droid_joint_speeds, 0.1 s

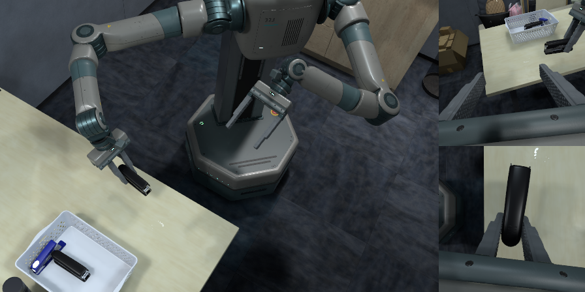R joints -20 83 21 94 -78 79 -36, 481 -614 79, 22 31 -92, 59 -80 -13, 32. L joints 76 4 -73 123 -146 77 57, 513 -250 265, 51 -72 -47, -82 -57 0, 100. Torso joints 595. Camera 1252 -619 1409, -52 21 -83, 24 97 9

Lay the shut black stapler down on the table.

[-0.28, -0.21, 0.22, 0.21, -0.42, -0.21, -0.02, 1.00, 0.02, 0.00, 0.02, 0.01, 0.02, 0.02, 0.00, 0.22, -0.010]
